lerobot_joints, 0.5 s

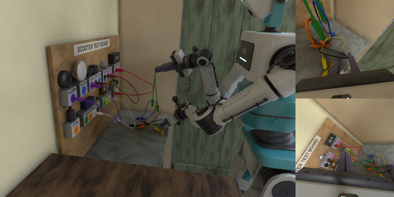R joints 22 1 -35 133 -47 -103 92, 504 -208 1094, 84 -42 -34, -48 -30 -82, 2. L joints 45 -10 -92 65 8 -37 70, 455 -272 764, 49 -61 -62, -62 -74 24, 28. Torso joints 390. Base. Camera 372 908 1320, 15 -93 -33, -98 -17 3
{"right_j1.pos": 22.1, "right_j2.pos": 0.8, "right_j3.pos": -34.8, "right_j4.pos": 133.4, "right_j5.pos": -46.9, "right_j6.pos": -102.6, "right_j7.pos": 92.5, "right_grip.pos": 1, "left_j1.pos": 45.3, "left_j2.pos": -9.8, "left_j3.pos": -91.9, "left_j4.pos": 64.6, "left_j5.pos": 8.1, "left_j6.pos": -36.6, "left_j7.pos": 69.6, "left_grip.pos": 22, "t1.pos": 390.5, "forward.pos": 0.0, "left.pos": 0.0, "turn_left.pos": 0.0}

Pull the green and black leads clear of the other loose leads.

{"right_j1.pos": 22.1, "right_j2.pos": 0.8, "right_j3.pos": -34.8, "right_j4.pos": 133.4, "right_j5.pos": -46.9, "right_j6.pos": -102.5, "right_j7.pos": 92.5, "right_grip.pos": 0, "left_j1.pos": 42.6, "left_j2.pos": 0.1, "left_j3.pos": -89.6, "left_j4.pos": 85.1, "left_j5.pos": -3.3, "left_j6.pos": -45.5, "left_j7.pos": 72.5, "left_grip.pos": 22, "t1.pos": 390.5, "forward.pos": 0.2, "left.pos": 0.0, "turn_left.pos": 0.0}
